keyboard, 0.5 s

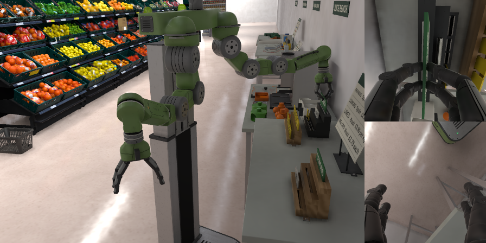R -166 534 913, 0 100 0, 95 0 30, 126, tips 18 -74 147, 18 74 147, -18 74 147, -18 -74 147. L 794 542 1802, 10 99 -2, -97 10 23, 0, tips 18 7 145, 18 -9 145, -18 -9 145, -18 7 145. Base. Camera 1601, -2 34 94, 100 4 0

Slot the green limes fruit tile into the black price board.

L> d1 f8 s1 x1
